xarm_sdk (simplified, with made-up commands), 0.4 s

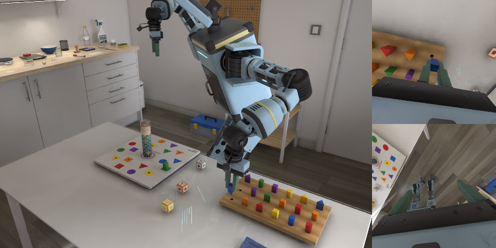R 361 -237 425, 0 0 -100, 0 -100 0, 110. L 226 637 77, 1 -1 -100, 62 -78 2, 18. Base. Camera 615 1527 778, -21 -88 -42, -97 24 -1
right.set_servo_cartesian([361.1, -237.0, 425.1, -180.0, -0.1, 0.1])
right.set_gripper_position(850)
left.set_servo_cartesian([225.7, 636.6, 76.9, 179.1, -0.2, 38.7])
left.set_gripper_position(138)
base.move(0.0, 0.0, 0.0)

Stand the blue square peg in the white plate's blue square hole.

right.set_servo_cartesian([360.9, -237.2, 425.3, -179.9, -0.1, 0.1])
left.set_servo_cartesian([252.1, 564.5, 122.4, 179.2, 0.3, 38.1])
left.set_gripper_position(0)
base.move(0.1, -0.1, 0.0)
